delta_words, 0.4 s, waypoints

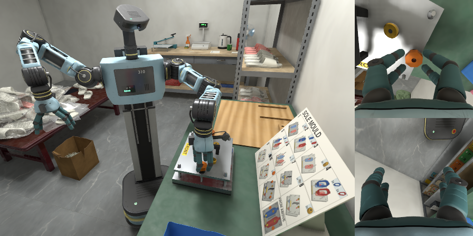R -532 406 694, 0 100 0, 97 0 24, 112, tips 19 -66 131, 19 66 131, -19 66 131, -19 -66 131. L 75 486 535, 0 100 1, 8 1 -100, 35, tips 18 25 131, 19 -26 131, -19 -25 131, -19 25 131. Base. Camera 603, -1 48 88, 100 3 0

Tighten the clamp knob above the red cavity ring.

L right 1 down 7 away 1 tipaway 0 close 2t500497500i500503500m500503500r500497500
